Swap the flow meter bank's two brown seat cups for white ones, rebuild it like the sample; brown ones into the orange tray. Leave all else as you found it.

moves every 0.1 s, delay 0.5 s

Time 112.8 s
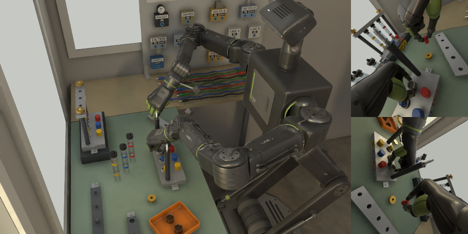C538 R479713520468594514449496414003t516533625i516557626m507545564r490542557l478541552e523664608 L486728485501600509590503456011t516471624i516435625m507455563r490457556l478458551e537663401

hold
L501501499
hold
L501500500
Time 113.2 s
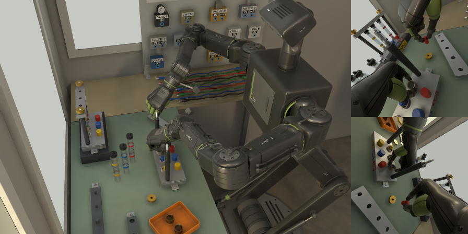C538 R479713520468594514449496414003t516533625i516557626m507545564r490542557l478541552e523664608 L486728485501600509590503456011t516472624i516435625m507455563r490457556l478458551e537663401

hold
hold
Lt501488497i501512497
L501500499t500496499i500504499
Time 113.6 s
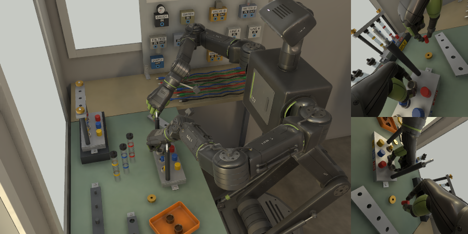C538 R479713520468594514449496414003t516533625i516557626m507545564r490542557l478541552e523664608 L486729485501600509590503456011t516472624i516435625m507455563r490457556l478458551e537663401

Lt500501500i500499500
L501499499t500503500i501497500
L501492499t500505500i501495500e500492499
R502497498 L499482497t499508500i500493500m500501505r500502504l501502502
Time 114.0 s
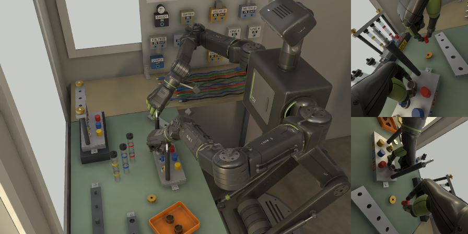C538 R479713520468594514449496414003t516533625i516557626m507545564r490542557l478541552e523664608 L486729485501600509590503456011t516472624i516435625m507455563r490457556l478458551e537663401

R506490494 L494472489t499506500i499496500m500500506r500501504l500501503
R511481489 L489466481t499503500i499498500m500500506r500502507l500502506
R517471483 L484464473m500500506l500500504
R520464479 L482468468m500501505r500500504
